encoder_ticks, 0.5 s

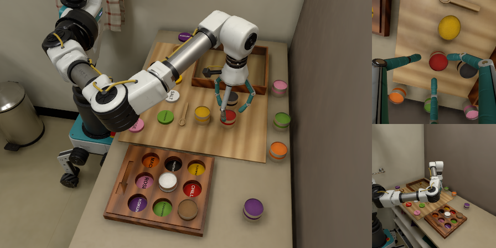R joints 117 47 -83 100 101 -104 -21, 654 -245 92, 0 -1 -100, 25 97 -1, 67, tips 0 -40 199, 35 20 199, -34 20 199. Torso joints 168. Base. Camera 650 -950 870, -12 62 -78, 98 19 -1
3376,2585,1099,3189,3194,861,1811,67,0,-40,199,35,20,199,-34,20,199,168,0,0,2048

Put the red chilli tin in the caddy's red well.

3364,2572,1098,3193,3187,876,1832,67,0,-40,199,35,20,199,-35,20,199,168,0,0,2048
